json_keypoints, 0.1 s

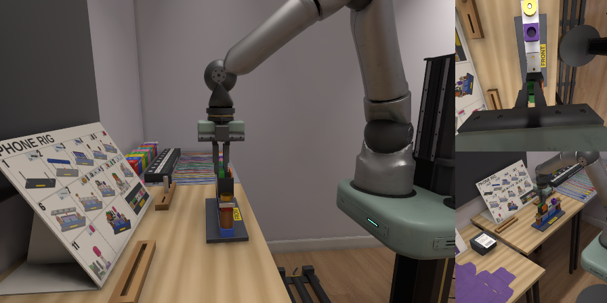R 510 42 960, 1 0 -100, -100 -1 -1, 11. Base. Camera 548 654 1129, -9 -98 -20, -100 9 -1
{"arm": {"points": [508.4, 42.6, 1079.9, 524.9, 42.3, 960.1, 494.2, 41.9, 959.8]}, "base": [0.0, 0.0, 0.000]}

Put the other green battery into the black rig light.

{"arm": {"points": [508.5, 42.5, 1080.1, 532.5, 42.3, 960.3, 486.7, 41.7, 959.9]}, "base": [0.0, 0.1, 0.000]}
